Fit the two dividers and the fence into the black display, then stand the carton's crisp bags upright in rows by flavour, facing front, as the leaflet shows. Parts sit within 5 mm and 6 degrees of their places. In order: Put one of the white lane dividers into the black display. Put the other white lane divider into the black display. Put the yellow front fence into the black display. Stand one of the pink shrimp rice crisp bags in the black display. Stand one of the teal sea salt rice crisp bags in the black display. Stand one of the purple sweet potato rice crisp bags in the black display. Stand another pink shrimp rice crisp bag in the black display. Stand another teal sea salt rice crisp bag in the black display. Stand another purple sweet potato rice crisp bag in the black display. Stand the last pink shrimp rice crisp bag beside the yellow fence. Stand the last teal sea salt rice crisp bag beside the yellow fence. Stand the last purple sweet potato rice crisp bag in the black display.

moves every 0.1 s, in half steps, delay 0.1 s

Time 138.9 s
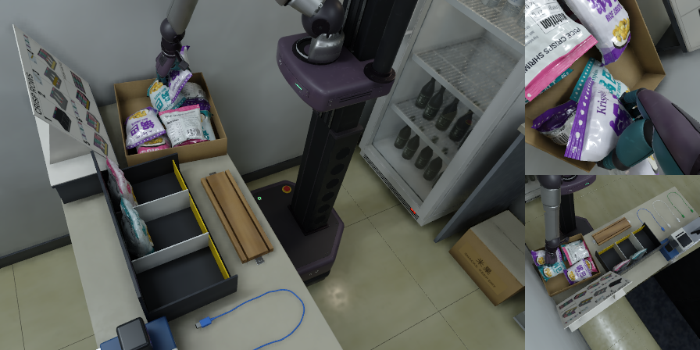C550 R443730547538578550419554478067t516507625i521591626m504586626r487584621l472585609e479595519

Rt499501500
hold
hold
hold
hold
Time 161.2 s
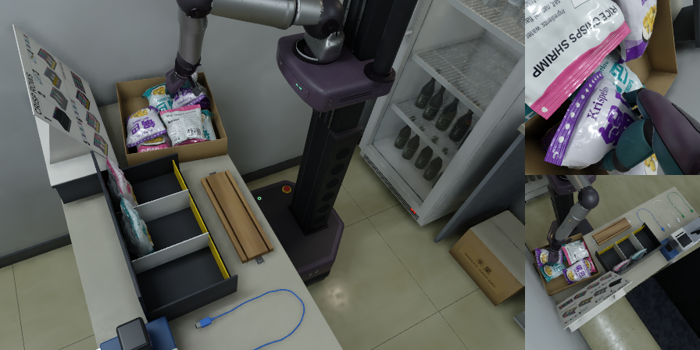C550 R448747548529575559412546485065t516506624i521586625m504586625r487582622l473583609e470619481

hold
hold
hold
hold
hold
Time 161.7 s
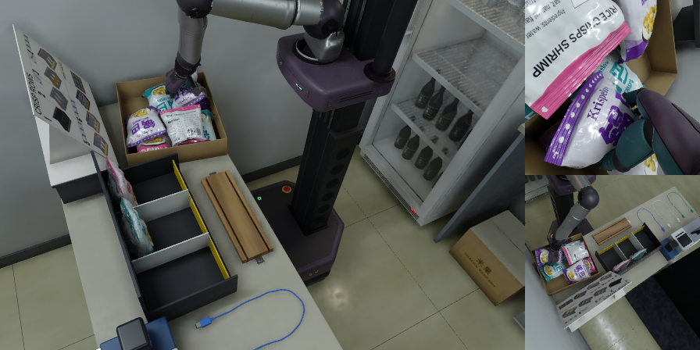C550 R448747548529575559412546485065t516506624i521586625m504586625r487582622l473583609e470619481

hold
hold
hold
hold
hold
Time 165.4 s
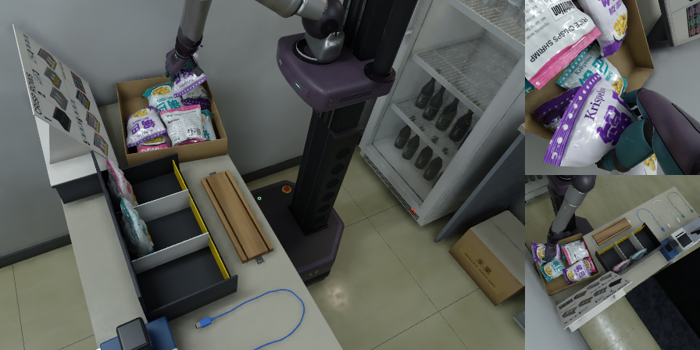C550 R450728549529575559412546485065t516506624i521586625m504586625r487582622l473583609e477598487

hold
hold
hold
hold
hold
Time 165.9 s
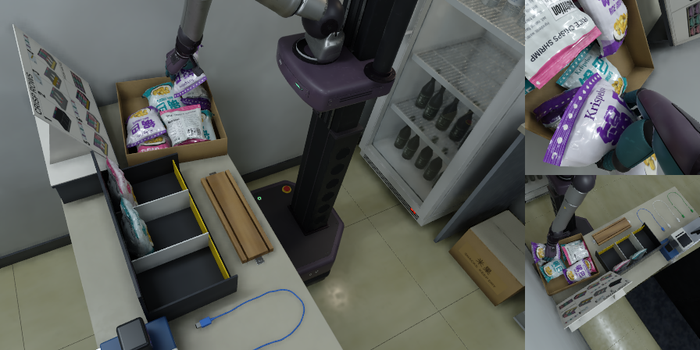C550 R450728549529575559412546485065t516506624i521586625m504586625r487582622l473583609e477598487

hold
hold
hold
hold
hold
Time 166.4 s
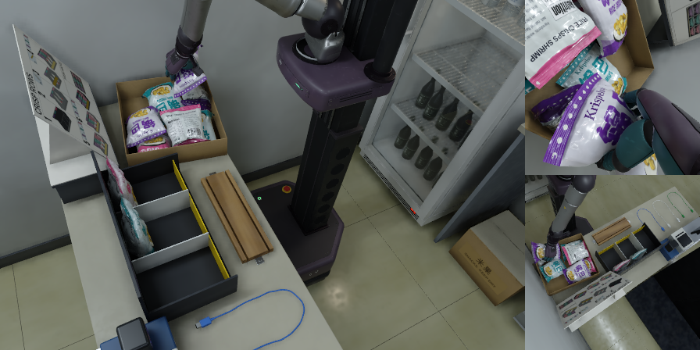C550 R450728549529575559412546485065t516506624i521586625m504586625r487582622l473583609e477598487

hold
hold
Rl500499500
hold
hold
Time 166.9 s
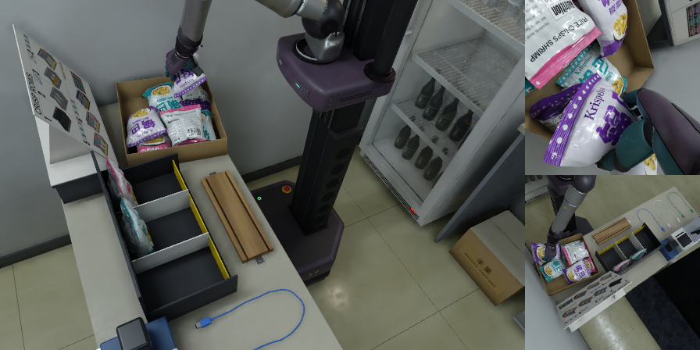C550 R450728549529575559412546485065t516506624i521586625m504586625r487582622l473583609e477598487

hold
hold
hold
hold
hold
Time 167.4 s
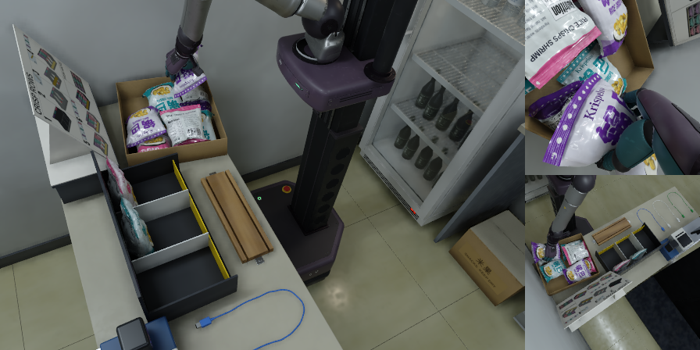C550 R450728549529575559412546485065t516506624i521586625m504586625r487582622l472583609e477598487

hold
hold
hold
hold
hold
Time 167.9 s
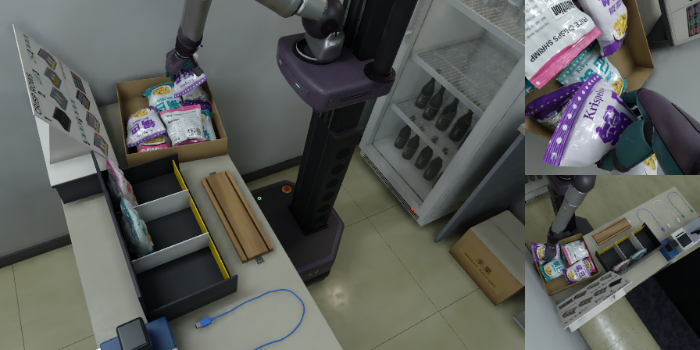C550 R450728549529575559412546485065t516506624i521586625m504586625r487582622l472583609e477598487

hold
hold
hold
hold
hold
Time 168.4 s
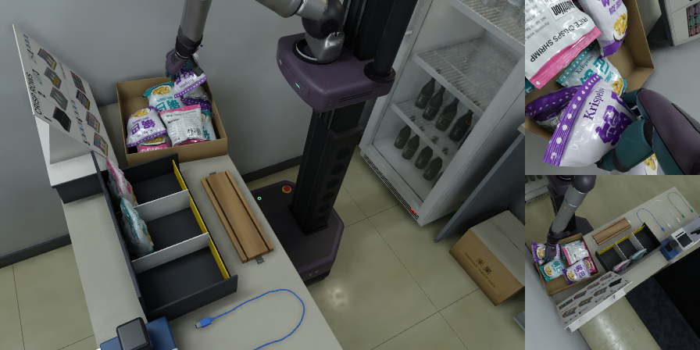C550 R450728549529575559412546485065t516506624i521586625m504586625r487582622l472583609e477598487

hold
hold
hold
hold
hold
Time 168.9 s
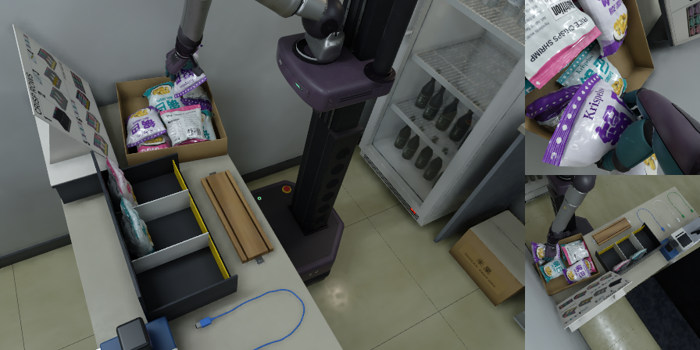C550 R450728549529575559412546485065t516506624i521586625m504586625r487582622l472583609e477598487

hold
hold
hold
hold
hold
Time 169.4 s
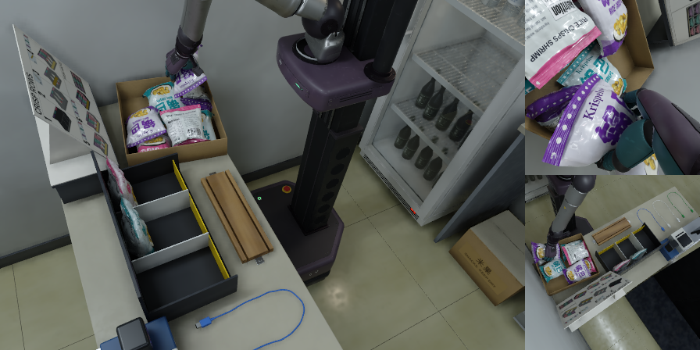C550 R450728549529575559412546485065t516506624i521586625m504586625r487582622l472583609e477598487

hold
hold
hold
hold
hold
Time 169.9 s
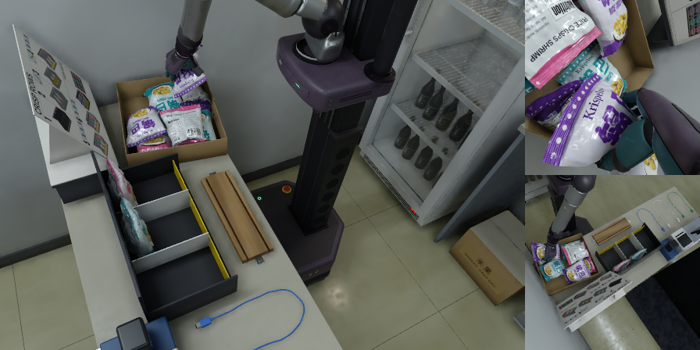C550 R450728549529575559412546485065t516506624i521586625m504586625r487582622l472583609e477598487

hold
hold
hold
hold
hold
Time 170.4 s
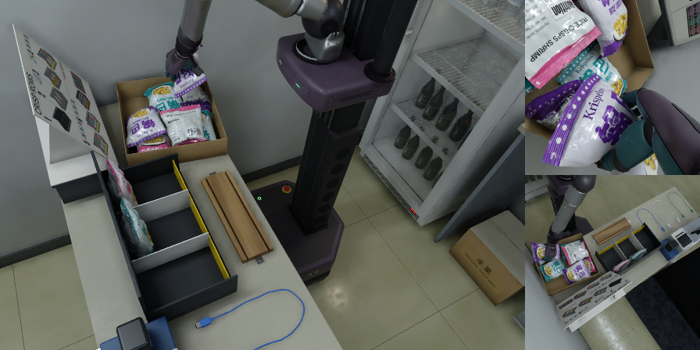C550 R450728549529575559412546485065t516506624i521586625m504586625r487582622l472583609e477598487

hold
hold
hold
hold
hold
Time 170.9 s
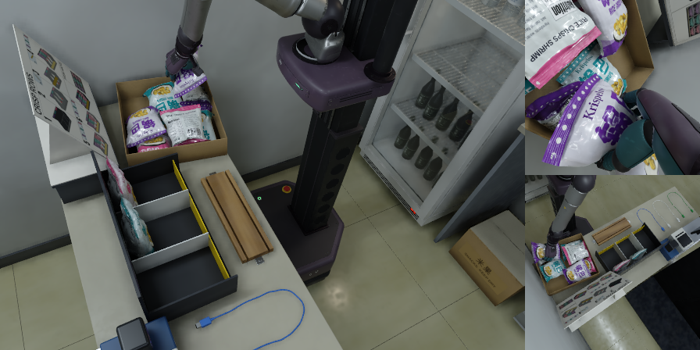C550 R450728549529575559412546485065t516506624i521586625m504586625r487582622l472583609e477598487

hold
hold
hold
hold
hold
Re501510482
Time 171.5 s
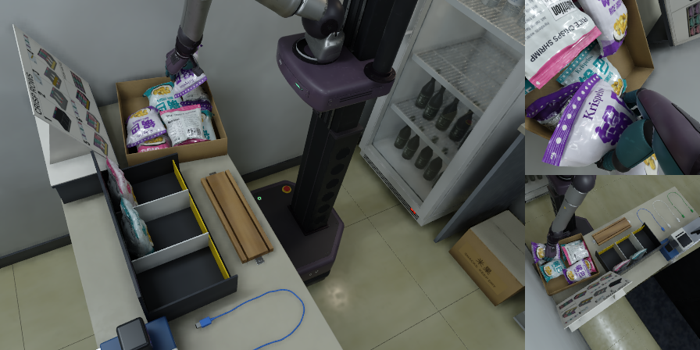C550 R450728549529575559412546485065t516506624i521586625m504586625r487582622l472583609e477598487

hold
Re500518467
hold
R503498496e501520464
R507492475489504502500e508484499
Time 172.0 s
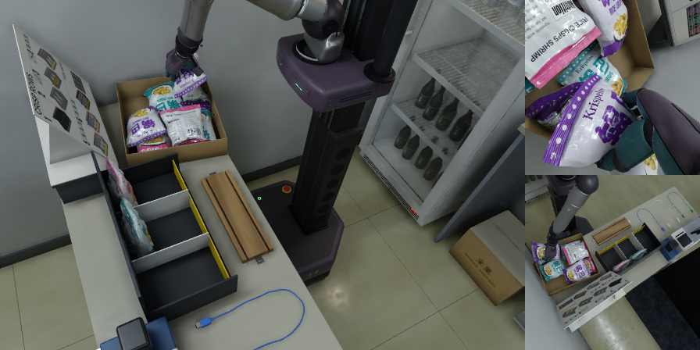C550 R450728549529575559412546485065t516506624i521586625m504586625r487582622l472583609e477600482

R516486448475506502500e520444546
R522480425463510501500e531412595
R524478415457512502500e539406623
R523476409455512502500e546416640
R523474407455512504500e547432641
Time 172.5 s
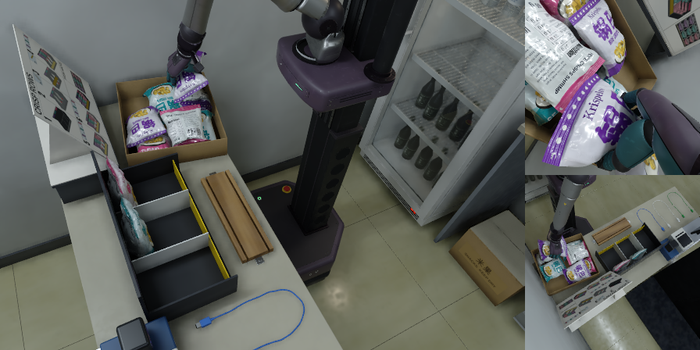C550 R453725535531586540411541481065t516506624i521586625m504586625r487582622l472583609e482590492

R523474407455510504500e544450606
R525474407455512504500
R526478403453512502500
R526480403453512502500
R527482405453512502500
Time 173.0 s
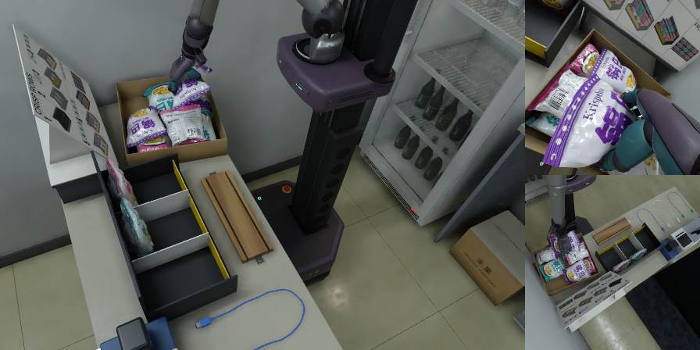C550 R458721513531595507408532476065t516506624i521586625m504586625r487582622l472583609e490579512

R531484408455512502500
R533490410455512502500
R537496409453510502500
R539502411453512502500
R540506412453512502500
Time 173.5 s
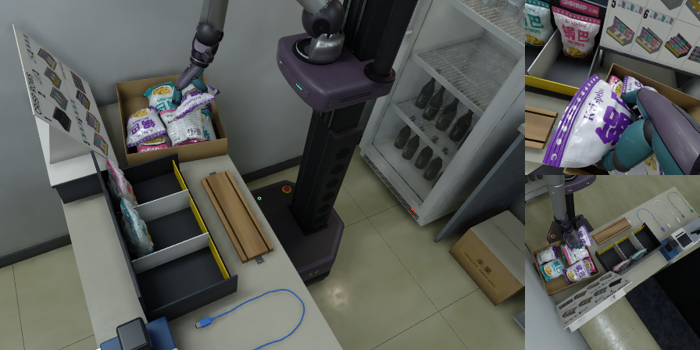C550 R464718492529592472406522475065t515506624i521586625m504586625r487582622l472583609e491579516

R544512413455512502500
R548518413455512504500
R550522416455512504500
R550524416455512504500
R552524416455512502500
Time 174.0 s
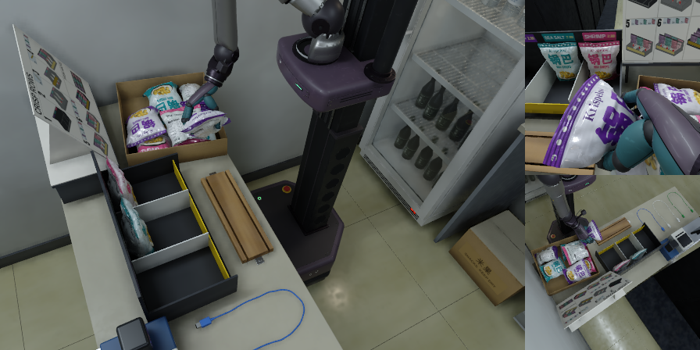C550 R472721473524579444404513477065t515506624i521586625m504586625r487582622l472583609e482591520

R552524414455512502500
R552524414455512502500
R552526414455512502500
R553526412453512502500
R553528412453512502500
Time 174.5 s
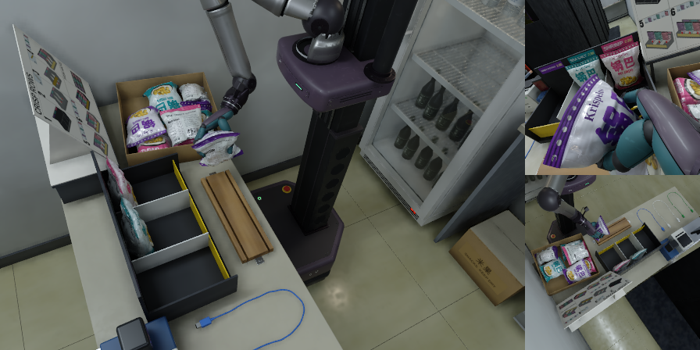C550 R483726452516554417401503483065t515506624i521586625m504586625r487582622l472583609e470620525

R550532414455512502500
R549538420459512503500
R538548438469510502500
R525558462480506500500t500502500i500499500
R513560484t500493501i500508499m500509499r500509499l499509498
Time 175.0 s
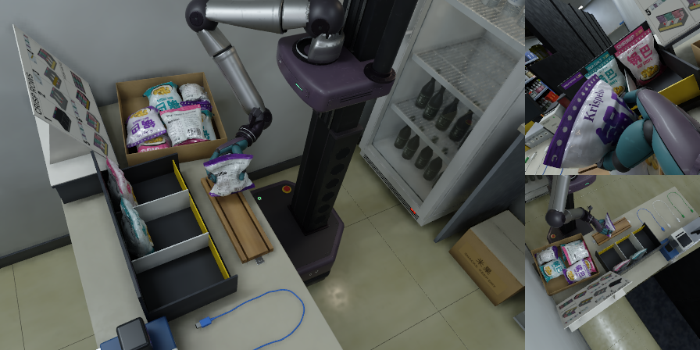C550 R492733434508527404400498491065t515506624i521586625m504586625r487582622l472583609e469657524

R507556495t500475496i500527493m500524495r500530494l499521493
R504538501t500465487i500535487m500535489r500543486l498533483
R506520501t501469484i500529488m500532487r501535486l499529481
R508506501t499480485i500519489r501518491l499518485
R510500502t499493493i500508494m500509494r500507496l500508491
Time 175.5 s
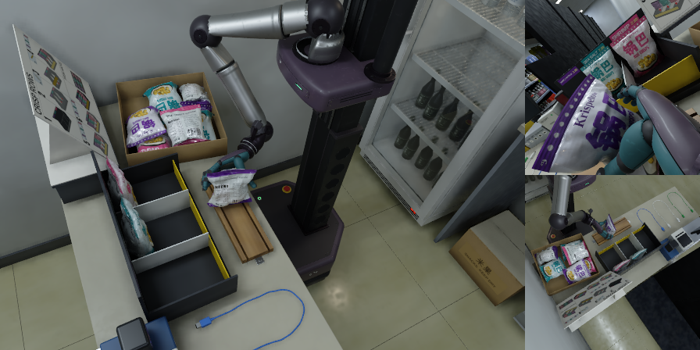C550 R493742433507524403400498492096t516473615i521619615m504619616r487622611l470614595e471668521

Ri500503497l500504496
Rt500501501l500502499
Rl500501499
hold
hold
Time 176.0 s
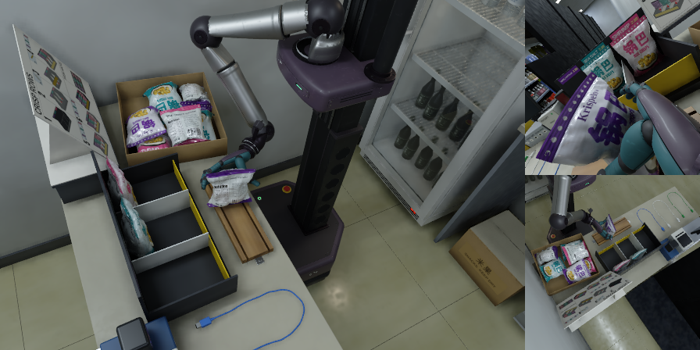C550 R494742433507525403400498492096t515466609i521627609m504628610r487628607l470622587e472669521

hold
hold
hold
hold
hold
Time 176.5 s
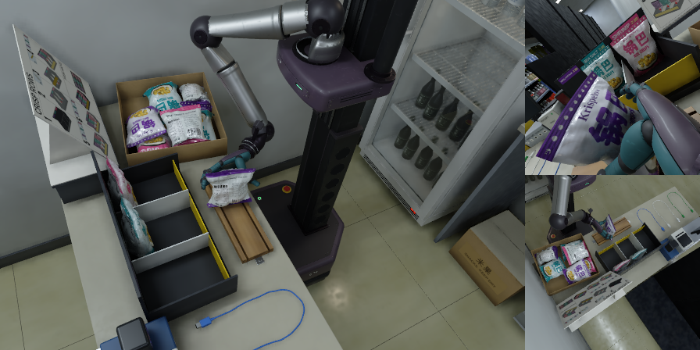C550 R494742433507525403400498492096t515466609i521627609m504628610r487628607l471621588e472669521

hold
hold
hold
hold
hold
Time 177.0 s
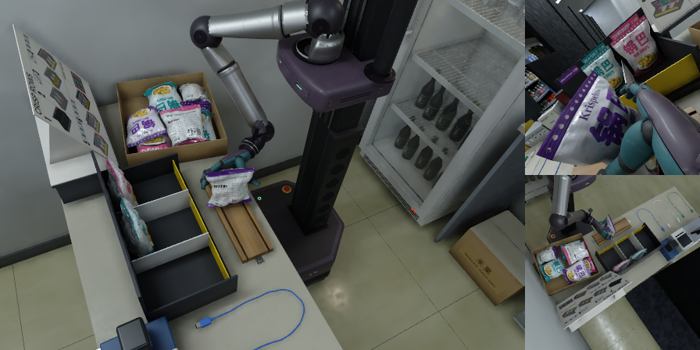C550 R494742433507525403400498492096t515466609i521627609m504628610r487628607l471621588e472669521

hold
hold
hold
hold
hold
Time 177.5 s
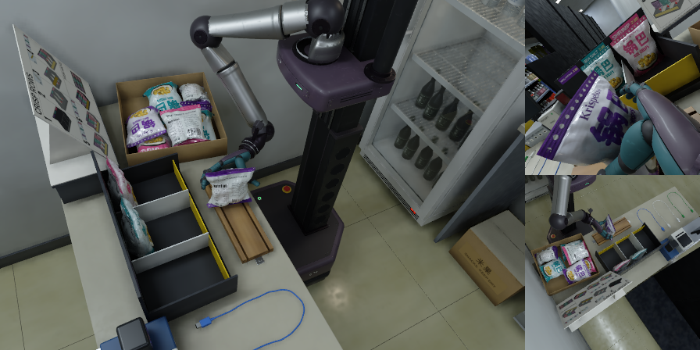C550 R494742433507525403400498492096t515466609i521627609m504628610r487628607l471621588e472669521

hold
hold
R498488534506500501500
R494474564509500504500t500501501r500498501l500501499
R491460584515494509500t500503502m500499500
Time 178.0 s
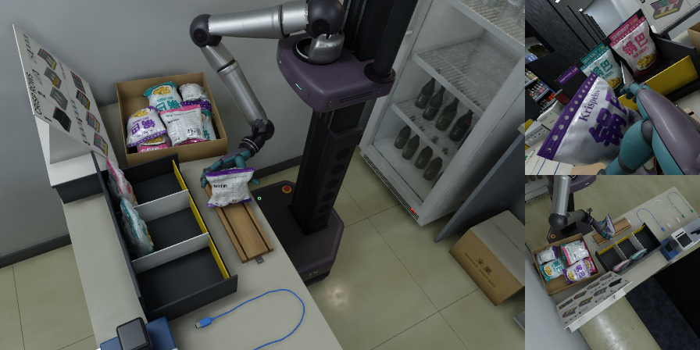C550 R494742434507525404400498492096t515466609i521627609m504628610r487628607l471621588e471668522

R490452577518488515500t500502502i500497503m500495504r500495504l501498502
R492448553516480523500t500504504
R495448528515474531500i500496503m500496504r500496504l501495505
R498450510512472535500t500503503i500496504m500496504r500495504
R499450504512470535500t500505504i500496504m500495504r500495504l501497503
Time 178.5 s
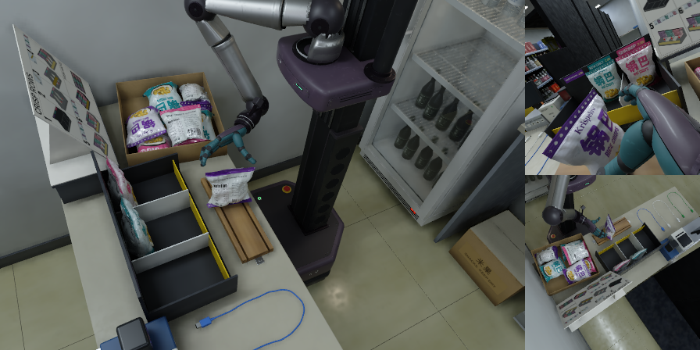C550 R492732448513539409403484479096t515471613i521623612m504623614r487623612l471618591e468649526

R500450502510470534500t500507504i500496503m500495503r500494504l500496504
R500450502510470534500t500500501i500493505m500494504r500494504l500496504
R500450502512470535500t500494495i500493504m500495503r500494504l500495504
R500450502512470535500i500489507m500496504r500495503l500495504
R500450500512470535500i500494504m500495503r500494503l500496503
